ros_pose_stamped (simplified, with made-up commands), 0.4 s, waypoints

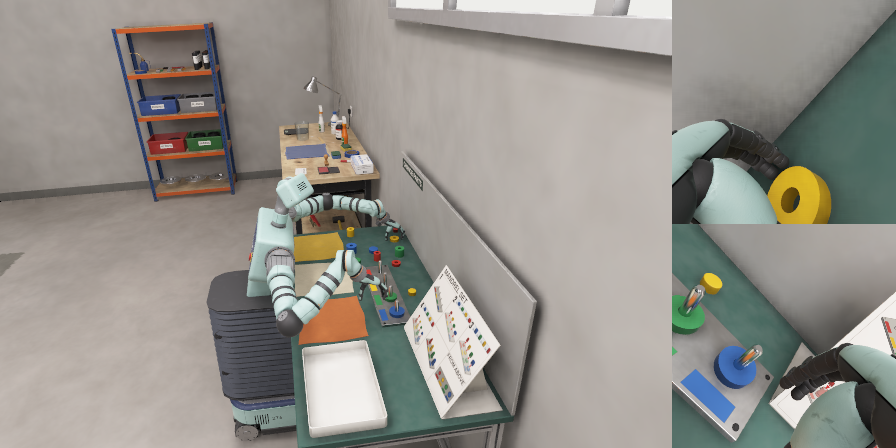R 439 -390 132, 0 0 -100, 100 0 0, 74, tips 12 -4 105, 18 82 106, 3 83 105. L 678 250 12, 0 -1 -100, -100 0 0, 67, tips 12 1 104, 17 -79 105, 3 -79 105. Base. Camera 188 -1733 1131, 8 89 -45, 99 -12 -4
right_pose: {position: {x: 0.4385, y: -0.3904, z: 0.1324}, orientation: {x: -0.708, y: -0.706, z: 0.001, w: 0.002}}
right_gripper: {position: 0.0743}
right_thumb: {thumb_x: 0.0122, thumb_y: -0.0043, thumb_z: 0.1045}
right_index: {index_x: 0.0178, index_y: 0.0824, index_z: 0.1058}
right_middle: {middle_x: 0.0031, middle_y: 0.0828, middle_z: 0.1054}
left_pose: {position: {x: 0.6776, y: 0.2500, z: 0.0124}, orientation: {x: 0.707, y: -0.707, z: 0.002, w: 0.002}}
left_gripper: {position: 0.0672}
left_thumb: {thumb_x: 0.0123, thumb_y: 0.0011, thumb_z: 0.1044}
left_index: {index_x: 0.0173, index_y: -0.0786, index_z: 0.1053}
left_middle: {middle_x: 0.0031, middle_y: -0.0789, middle_z: 0.1054}
base: {forward: 0.0000, left: 0.0000, turn_left: 0.000}

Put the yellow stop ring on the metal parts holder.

right_pose: {position: {x: 0.4387, y: -0.3906, z: 0.1322}, orientation: {x: -0.708, y: -0.706, z: 0.002, w: 0.001}}
right_gripper: {position: 0.0745}
right_thumb: {thumb_x: 0.0122, thumb_y: -0.0040, thumb_z: 0.1045}
right_index: {index_x: 0.0178, index_y: 0.0816, index_z: 0.1058}
right_middle: {middle_x: 0.0032, middle_y: 0.0823, middle_z: 0.1053}
left_pose: {position: {x: 0.6778, y: 0.2488, z: 0.0127}, orientation: {x: 0.707, y: -0.707, z: 0.002, w: 0.002}}
left_gripper: {position: 0.0564}
left_thumb: {thumb_x: 0.0123, thumb_y: -0.0052, thumb_z: 0.1044}
left_index: {index_x: 0.0173, index_y: -0.0724, index_z: 0.1053}
left_middle: {middle_x: 0.0030, middle_y: -0.0739, middle_z: 0.1053}
base: {forward: 0.0001, left: -0.0001, turn_left: 0.000}
